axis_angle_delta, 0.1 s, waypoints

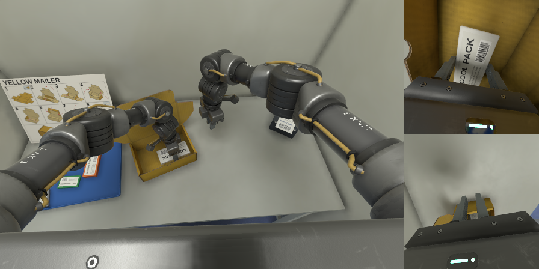R 584 -54 155, 0 0 -100, -93 -37 0, 20. L 530 117 21, 0 0 -100, 93 38 0, 69. Base. Camera 119 -2 828, 52 -2 -85, -3 -100 0

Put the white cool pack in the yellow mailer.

right position: 0.0 0.0 0.0
left position: 0.1 0.1 -0.1; rotation: 0.16 -0.25 -0.95 0.2; gripper: 7.9
base: 0.0 0.0 0.0
